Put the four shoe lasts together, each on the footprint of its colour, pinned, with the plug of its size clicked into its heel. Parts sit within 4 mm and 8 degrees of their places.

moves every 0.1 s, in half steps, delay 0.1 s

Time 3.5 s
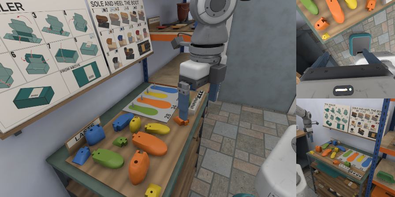C531 R528559333501600500579500562110e612462327

hold
B504500505
B514500517
B525501534
R496502501 B533501547
B536501554
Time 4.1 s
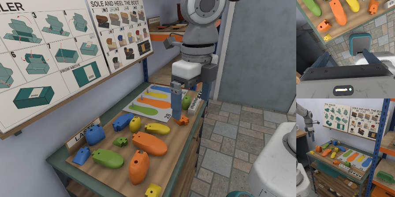C531 R522559335501600500576500565110e608461331

B532501554
B522501544
hold
hold
R502500499
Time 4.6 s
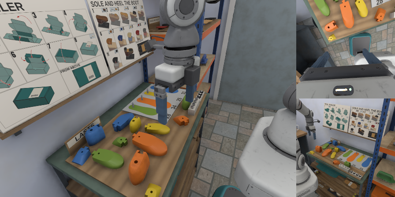C531 R514559332501600500569500573110e598462339

hold
hold
hold
hold
hold
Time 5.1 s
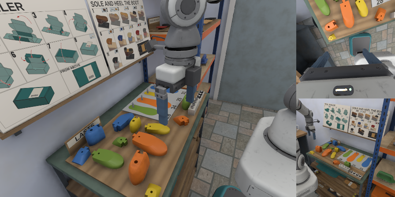C531 R514559332501600500568500573110e598462339

R494504502500488500460 B500500500
R484512501501472502460
R472520502502454503460
R466526504503436505465
R462530504503428505500
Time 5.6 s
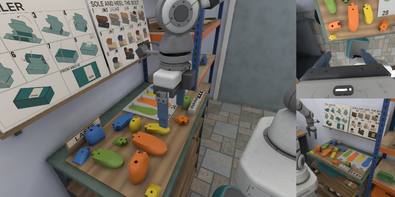C531 R510562332499600501547500588091e594462338

R459530504502426506500
R458530502502426506500
R461530503501426504500
R461530503499426506500
R460532501497426507500
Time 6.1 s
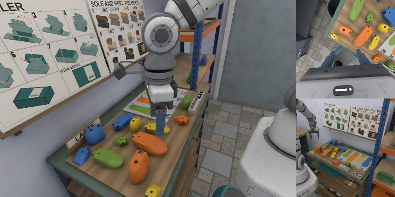C531 R499571333494600499479500598069e584464338

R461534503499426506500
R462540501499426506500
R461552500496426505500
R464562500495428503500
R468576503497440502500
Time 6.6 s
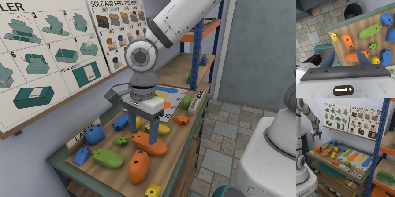C531 R488583333493599490421500562069e570469339

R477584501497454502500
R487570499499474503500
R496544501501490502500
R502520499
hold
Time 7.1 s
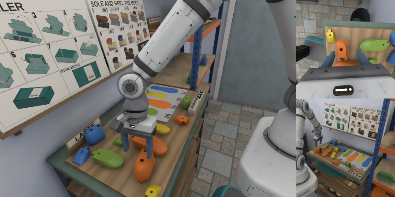C531 R484600334495599487407500536069e555477340

R500500500
hold
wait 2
R512506504500498500500
R523516506498496501500
R532536507498494501500
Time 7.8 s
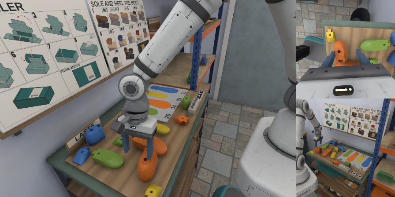C531 R485601334495599487407500536069e555477340

R532556507
R521568505
R508568502500498500500
R503552501
R502530499
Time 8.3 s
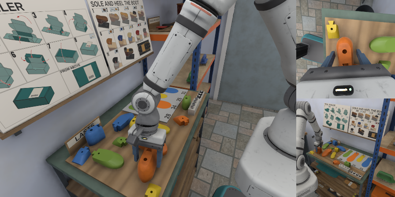C531 R491615335495599486406500533069e549482341

R500512500
hold
R500500500
R502498499500500500460
R500498500500500500460
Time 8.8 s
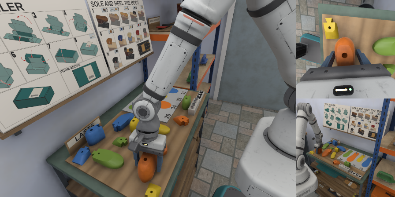C531 R491619335495599486406500533069e546484342

R500500500500500500460
R500500500500500500460
R500500500500500500460
R500500500500500500490
R500500500500500500490
R500500500500500500490
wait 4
R500482500
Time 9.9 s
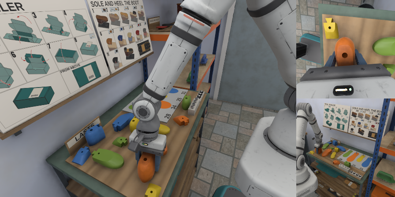C531 R491619335495599486406500533054e546484342

R499464503500502500500
R501446519500508500500
R499438544500518500500
R496446580500534500500
R495462607500546500500
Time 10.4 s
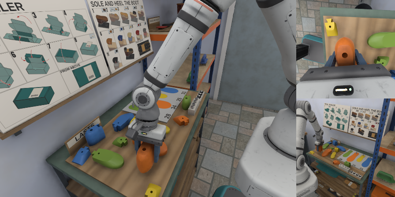C531 R491609340494599487408500539054e553479343

R493478621500552500500
R493488625500554500500
R493494625502556499500
R493496625502556499500
R495496627500556500500
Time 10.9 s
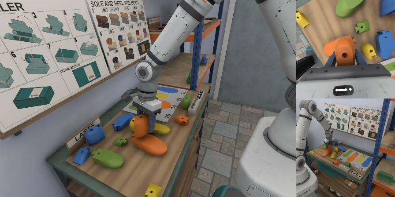C531 R489603371489599491437500577054e557478357

R495496627501556502500
R496496626503554501500
R495496624503554501500
R495498627500556500500
R495498627500556500500
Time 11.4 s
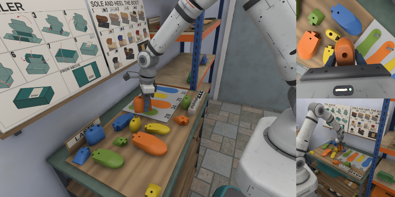C531 R488603405486599498483500599054e556483371

R496498626503554501500
R497500623503554501500
R497510616501550502500
R497518602500544500500
R496522568500530500500
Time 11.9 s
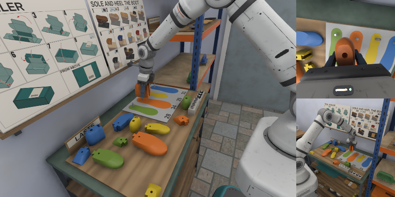C531 R487603439487599505534500594054e553493387

R498522536503516501500
R498514511503506501500
hold
hold
R502498499
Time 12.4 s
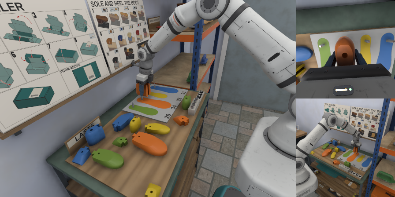C531 R486608449488599507548499588054e551499392

hold
hold
R496498498
R495498496498500501500
R496502498
R499508498
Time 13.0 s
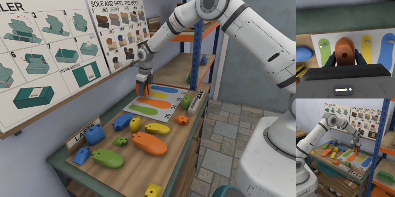C531 R485608449488599507548500588054e551499392

R500518500
R502526499
R502532499
R500534500
R500524500
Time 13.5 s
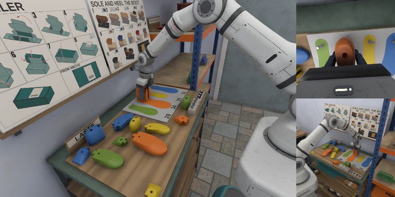C531 R485615449488599507548500588054e549502394

R500512500
hold
R500500500
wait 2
R500500500500500500510
hold
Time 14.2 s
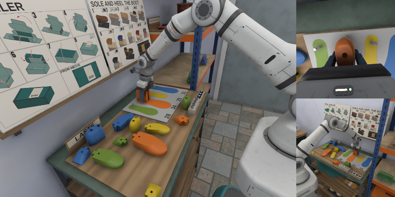C531 R485618449488599507548500588054e548504395

hold
hold
hold
hold
R500484500
R502462499
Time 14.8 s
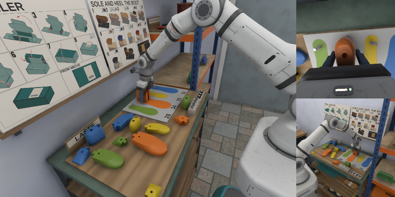C531 R485618449488599507548500588064e548504395

R502434499
R501416494500500500520
R502420467499500498500
R503436433498500497500
R504458403497500495500
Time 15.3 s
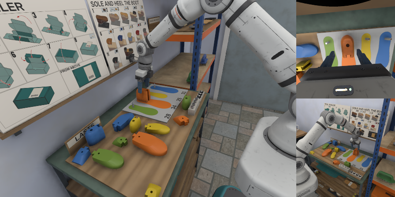C531 R486599444488599506548500588076e553495389

R506476385497502495500
R505490376497502495500
R505496373497500495500
R507500375495500493500
R507500375496500493500
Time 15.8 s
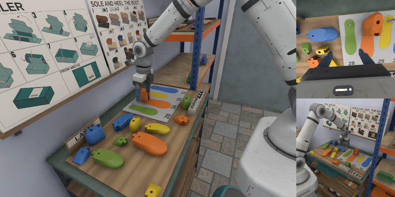C531 R487595412493600504548500588084e556483372

R504500374497500495500
R505504373497500495500
R507512375496500493500
R506522380494500495500
R504544396495500496500
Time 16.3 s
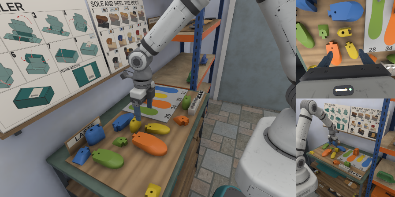C531 R489596378499600502548499588084e558477357

R503560416498500497500
R502558450
R501542480497500499500
R502522496
hold
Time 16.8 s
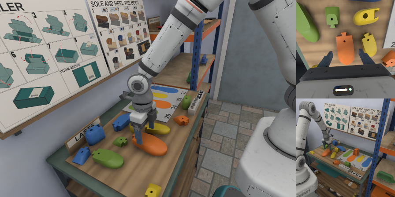C531 R490609363501600500549500587084e551481351

hold
R500498500
hold
hold
R500510500
R497524499
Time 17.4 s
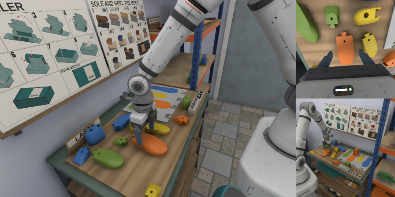C531 R490609362501600499549500587084e550481351

R497540499
R500546500
R502538499
R500524500
R500512500
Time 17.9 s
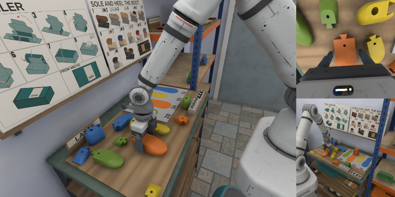C531 R489619362501600499549500587084e545486352

hold
hold
R500498500500500500460
R500498500500500500460
R500500500500500500460
R502500499500500500460
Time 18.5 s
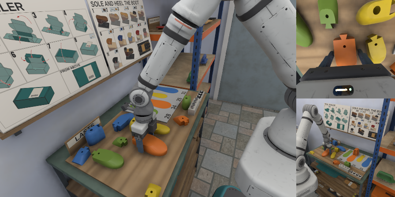C531 R489620362501600499549500587074e544487352

R502500499500500500490
R500500500500500500490
R500500500500500500490
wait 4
R500486500
R501466502
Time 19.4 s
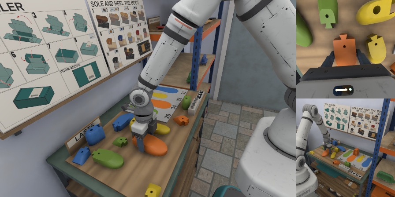C531 R490620362501600499549500587069e544487352

R502442506
R503428515502500499500
R509430545503500498500
R515442579505500497500
R518460604505500497500
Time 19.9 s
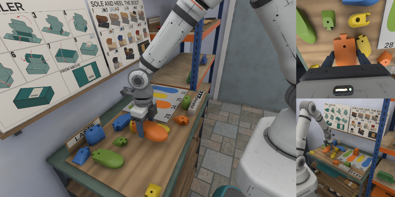C531 R491605369502600501548498587069e552480352

R520472612507500496500
R523482615508500497500
R522486618508500497500
R522490618508500494500
R521490619508500494500
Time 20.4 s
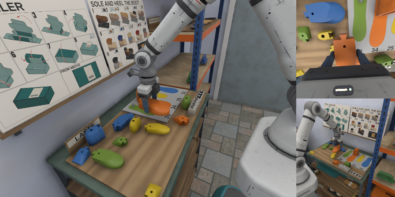C531 R496598400504600506548492587069e557479364

R521490616508500497500
R521492616508500497500
R519496610508500497500
R517500600508500497500
R514504570505500497500
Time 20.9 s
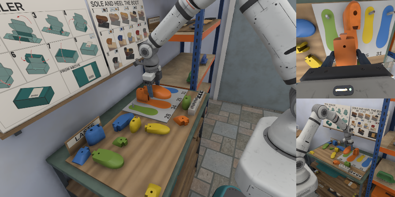C531 R502597431508599513548485587069e558484377

R509508542503500498500
R502506518
hold
hold
hold
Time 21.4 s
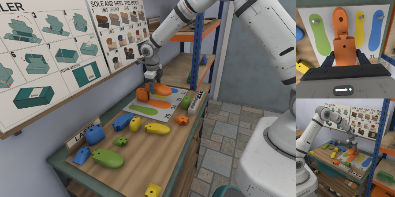C531 R503599439509599515548483586069e557487382

hold
R500500500
R502504499
R501504497
R498504497
R497502495
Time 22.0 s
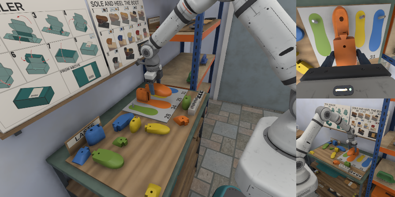C531 R503600439509599514548483586069e557487382

R498502497
R500502500492500503500
R501504502484500508500
R502506503481500511500
R501506502482500510500
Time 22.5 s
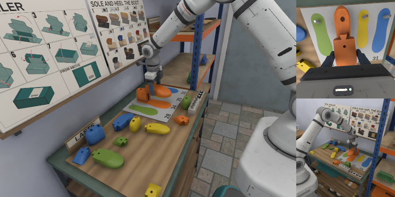C531 R503601439505600507548492587069e557488384

R500506500487500506500
R501510502
R503520501498500501500
R502532499
R500544500
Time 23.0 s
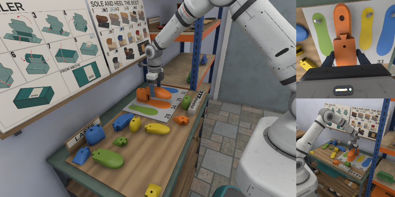C531 R503605439501600499548500587069e558491388

R500550500
R499544498
R501536497
R502522499
R500512500
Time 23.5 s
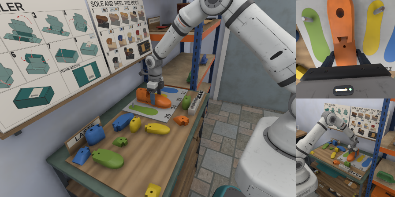C531 R503617439501600499549500587069e554496392

R500504500
hold
hold
R500500500500500500510
hold
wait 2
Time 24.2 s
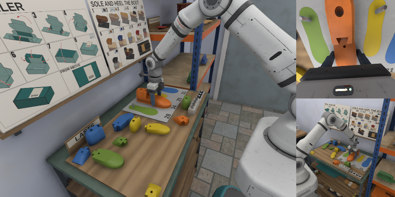C531 R503618439501600499548501588073e553497392

R502500499
hold
hold
hold
R500484500
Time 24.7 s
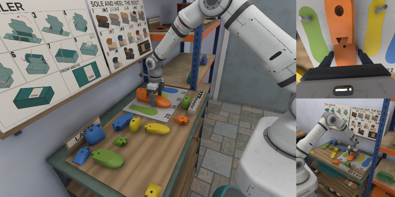C531 R503619439501600499548500587079e553497392

R500468500
R499452498500498500500
R494444492501492502471
R484448472501474504500
R473460450502452506500
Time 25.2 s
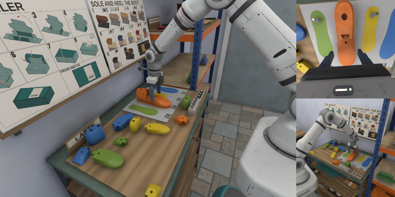C531 R502608438500600500544500590073e556492389

R463474435503438508500
R459484429502432511500
R458490427501428512500
R458494427498428511500
R458498424495428511500
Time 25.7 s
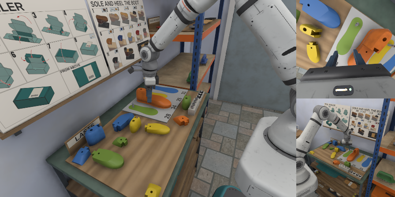C531 R492602419491600498484500599050e556486379

R458498424495428511500
R460500423495428511500
R461500425492430510500
R463504428491432508500
R468506435492438506500
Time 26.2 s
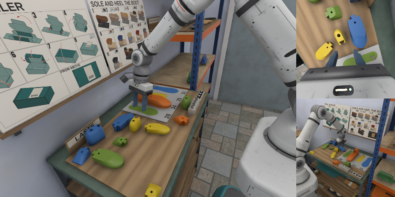C531 R481602399487598485426501568050e552486373

R476510451495454503500
R485512471497474502500
R495508489497488502500
R501502497
hold
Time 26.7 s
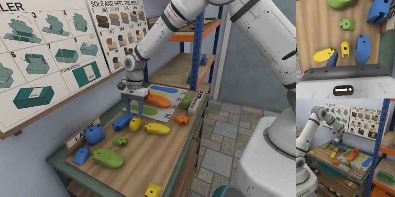C531 R476605390490597477409501542050e547489371

hold
R500516500
R500536500
R500558500
R500566500
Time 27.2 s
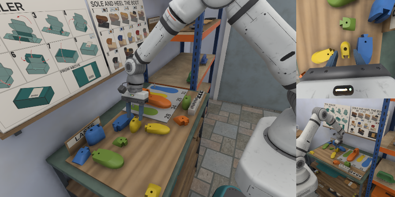C531 R476610390490597477410501543050e546491371

R500554500
R500534500
R502514499
R500504500
hold
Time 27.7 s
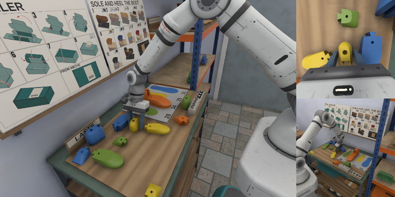C531 R476620390490597477410501543050e541497374

R500500500500500500460
R500500500500500500460
R500498500500500500460
hold
R502498499500500500460
hold
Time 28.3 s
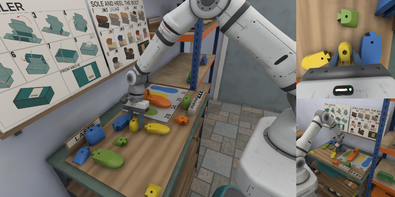C531 R476620390490597477410501543040e541497374

R500500500
hold
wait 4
R500482500
R501460504500504500500
R505432518500512500500
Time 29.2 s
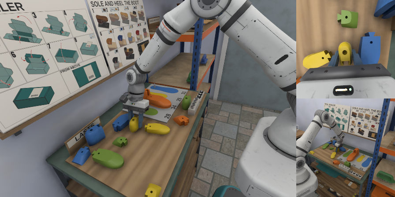C531 R476616390490597477410501544039e542495373

R509412538500522500500
R513414566500538500500
R520430593500554500500
R523454612500566500500
R523472622500572500500
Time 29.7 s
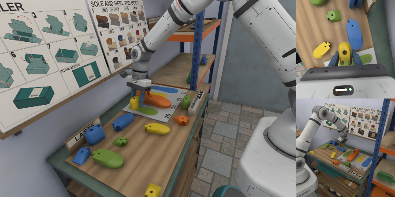C531 R480597410482597483435501576039e554487377

R524486624502572499500
R525494626502572499500
R527498625500574500500
R528498626500574500500
R528506626500574500500
